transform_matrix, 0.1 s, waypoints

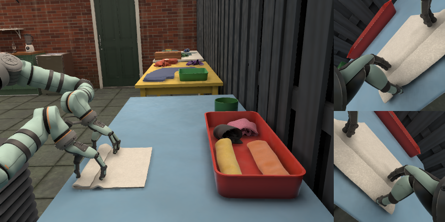R 488 -78 21, -2 0 -100, 100 -1 -2, 58, tips 13 4 105, 18 75 105, 4 75 105. L 489 91 22, -2 0 -100, -100 1 2, 60, tips 13 -3 105, 18 -74 106, 3 -76 105. Base. Camera 764 -780 425, -5 96 -29, 100 4 -4
right matrix: 0.006 1.000 -0.023 0.488 1.000 -0.006 -0.004 -0.078 -0.004 -0.023 -1.000 0.021; gripper: 0.058; thumb: 0.013 0.004 0.105; index: 0.018 0.075 0.105; middle: 0.004 0.075 0.105
left matrix: -0.009 -1.000 -0.023 0.489 -1.000 0.009 -0.002 0.091 0.002 0.023 -1.000 0.022; gripper: 0.060; thumb: 0.013 -0.003 0.105; index: 0.018 -0.074 0.106; middle: 0.003 -0.076 0.105
base: 0.000 0.000 0.000

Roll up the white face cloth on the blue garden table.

right matrix: 0.007 1.000 -0.030 0.492 1.000 -0.007 -0.004 -0.079 -0.004 -0.030 -1.000 0.024; gripper: 0.031; thumb: 0.013 0.018 0.105; index: 0.018 0.059 0.105; middle: 0.004 0.059 0.106
left matrix: -0.006 -0.999 -0.036 0.493 -1.000 0.005 0.008 0.091 -0.008 0.036 -0.999 0.025; gripper: 0.034; thumb: 0.013 -0.016 0.105; index: 0.018 -0.061 0.105; middle: 0.003 -0.060 0.105
